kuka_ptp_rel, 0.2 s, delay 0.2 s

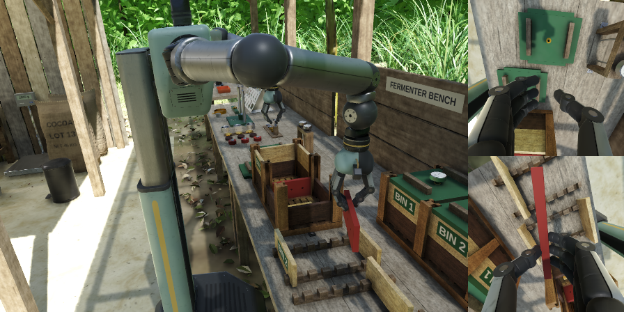R joints 102 68 -116 103 -77 3 -43, 458 -426 234, -5 1 -100, -97 23 5, 8, tips 0 -15 144, 23 11 147, 0 11 147, -23 11 146. L joints 111 77 -127 115 -73 -4 -48, 405 432 219, 0 1 -100, 99 10 0, 24, tips 0 22 145, 23 -20 147, 0 -20 147, -23 -20 147. Torso joints 842. Base. Camera 152 -1165 690, 2 93 -38, 99 -6 -8

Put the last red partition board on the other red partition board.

R: PTP_REL {A1 3.19, A2 -4.13, A3 -1.07, A4 4.98, A5 0.89, A6 2.22, A7 16.36}
R: GRIP(0.0)
L: PTP_REL {A1 0.00, A2 0.00, A3 0.00, A4 0.05, A5 0.00, A6 -0.03, A7 0.05}
L: GRIP(23.5)
